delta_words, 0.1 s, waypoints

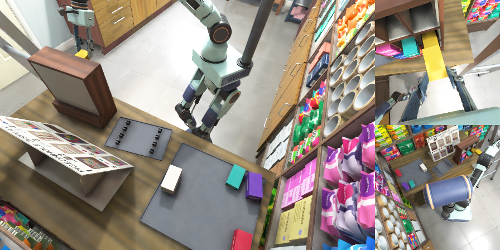R -465 594 835, -13 93 -35, -94 0 35, 52. Base. Camera 1656, 6 82 57, 100 -7 0

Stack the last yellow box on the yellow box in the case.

R left 1 near 3 tipaway 0 close 2 B500500500
